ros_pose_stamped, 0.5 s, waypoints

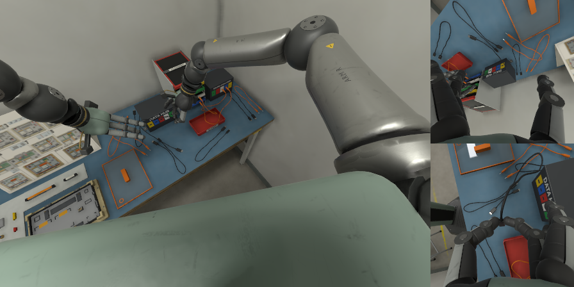R 573 83 203, -12 50 -86, 97 24 0, 5, tips 0 -13 143, 23 78 145, 0 9 144, -23 84 143. L 481 278 299, 33 -8 -94, 22 98 -1, 126, tips 0 75 145, 23 -102 129, 0 -74 146, -23 -99 132. Base. Camera 120 -10 756, 47 -9 -88, -19 -98 0
right_pose: {position: {x: 0.5734, y: 0.0828, z: 0.2027}, orientation: {x: -0.594, y: -0.759, z: -0.165, w: 0.209}}
right_gripper: {position: 0.0050}
right_thumb: {thumb_x: 0.0000, thumb_y: -0.0135, thumb_z: 0.1426}
right_index: {index_x: 0.0230, index_y: 0.0782, index_z: 0.1449}
right_middle: {middle_x: 0.0000, middle_y: 0.0093, middle_z: 0.1438}
right_ring: {ring_x: -0.0230, ring_y: 0.0841, ring_z: 0.1430}
left_pose: {position: {x: 0.4811, y: 0.2776, z: 0.2987}, orientation: {x: 0.106, y: 0.980, z: -0.021, w: 0.169}}
left_gripper: {position: 0.1261}
left_thumb: {thumb_x: 0.0000, thumb_y: 0.0747, thumb_z: 0.1450}
left_index: {index_x: 0.0230, index_y: -0.1024, index_z: 0.1294}
left_middle: {middle_x: 0.0000, middle_y: -0.0735, middle_z: 0.1464}
left_ring: {ring_x: -0.0230, ring_y: -0.0989, ring_z: 0.1325}
base: {forward: 0.0000, left: 0.0000, turn_left: 0.000}

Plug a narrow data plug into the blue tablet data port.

right_pose: {position: {x: 0.5715, y: 0.0792, z: 0.2219}, orientation: {x: -0.505, y: -0.821, z: -0.195, w: 0.181}}
right_gripper: {position: 0.0000}
right_thumb: {thumb_x: 0.0000, thumb_y: 0.0201, thumb_z: 0.1203}
right_index: {index_x: 0.0230, index_y: 0.0787, index_z: 0.1449}
right_middle: {middle_x: 0.0000, middle_y: -0.0377, middle_z: 0.1019}
right_ring: {ring_x: -0.0230, ring_y: 0.0891, ring_z: 0.1396}
left_pose: {position: {x: 0.4849, y: 0.2736, z: 0.2927}, orientation: {x: 0.056, y: 0.984, z: -0.058, w: 0.158}}
left_gripper: {position: 0.1087}
left_thumb: {thumb_x: 0.0000, thumb_y: 0.0629, thumb_z: 0.1450}
left_index: {index_x: 0.0230, index_y: -0.1024, index_z: 0.1295}
left_middle: {middle_x: 0.0000, middle_y: -0.0603, middle_z: 0.1467}
left_ring: {ring_x: -0.0230, ring_y: -0.1029, ring_z: 0.1295}
base: {forward: -0.0002, left: 0.0000, turn_left: 0.000}
